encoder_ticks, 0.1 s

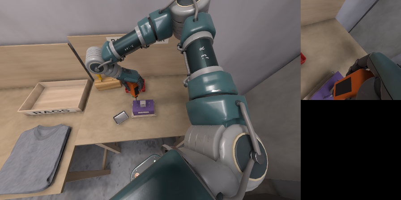R joints 114 32 -121 107 -81 105 -9, 464 -174 239, -1 -2 -100, -24 -97 2, 36, tips 4 20 123, 22 68 125, 5 75 126, -13 70 122, -28 68 109. Torso joints 802. Base. Head -35 56. Camera 112 -43 651, 46 -32 -83, -57 -82 0
3340,2407,667,3262,1130,3245,1944,36,4,20,123,22,68,125,5,75,126,-13,70,122,-28,68,109,802,0,0,2048,1654,2686

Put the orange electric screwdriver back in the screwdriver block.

3346,2413,667,3291,1092,3236,1896,21,28,65,105,20,49,118,4,55,120,-12,63,120,-28,68,109,802,0,0,2048,1656,2686
